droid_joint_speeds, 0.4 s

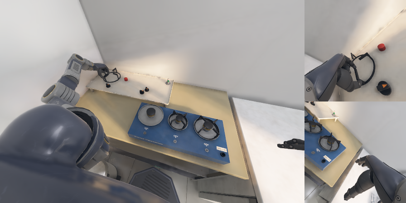R joints 86 57 -47 119 77 -103 -6, 368 -349 225, 0 0 -100, 94 34 0, 96, tips 15 -12 123, 21 106 124, 4 106 125, -13 107 122, -28 104 102. L joints 68 79 -68 22 102 -57 -57, 532 692 113, 15 1 -99, -99 -5 -15, 25, tips 14 -19 124, 15 -74 125, 6 -44 69, -10 -40 62, -21 -39 56. Torso joints 633. Base. Head 28 50. Camera 101 37 610, 57 30 -77, 47 -88 0

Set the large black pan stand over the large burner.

[0.01, -0.01, 0.00, 0.00, 0.00, 0.00, -0.01, 0.00, 0.000, 0.000, 0.000, 0.000, 0.000, 0.000, 0.000, 0.000, 0.000, 0.000, 0.000, 0.000, 0.000, 0.000, 0.000, 0.14, 0.16, -0.04, 0.30, 0.04, -0.24, 0.11, 0.90, 0.000, 0.000, 0.000, 0.000, 0.000, 0.000, 0.000, 0.000, -0.007, 0.000, -0.002, -0.008, -0.002, 0.001, -0.004, 0.002, 0.000, 0.000, 0.000, 0.00, 0.00]
